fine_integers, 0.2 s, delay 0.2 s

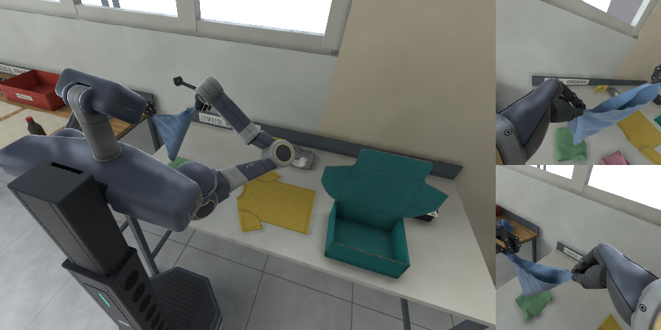R 472 -19 419, 15 43 -89, 94 21 26, 0, tips 14 43 125, 22 50 126, 4 48 125, -12 47 121, -28 49 110. L 466 217 341, 6 -81 -58, -99 0 -10, 2, tips 11 -45 124, 22 -51 126, 4 -73 126, -13 -73 122, -27 -75 109. Base. Camera -334 -491 923, 72 22 -66, 33 -94 4
47233,-1889,41939,-17712,-23237,-6686,0,1445,4283,12463,2190,5028,12568,364,4770,12505,-1210,4686,12118,-2783,4912,10954,46590,21742,34060,16279,-17182,9488,196,1083,-4510,12449,2223,-5132,12600,378,-7281,12556,-1294,-7286,12196,-2728,-7510,10889,0,0,0

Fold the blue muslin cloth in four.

47805,-1830,43188,-16578,-23838,-6935,1,1584,5200,12159,2092,4446,12373,405,4496,12361,-1251,4741,12150,-2782,4985,10948,47104,18394,31182,15532,-16277,10006,0,1561,-5495,12147,2077,-4255,12228,374,-7327,12573,-1299,-7291,12193,-2730,-7450,10882,-15,-10,-2
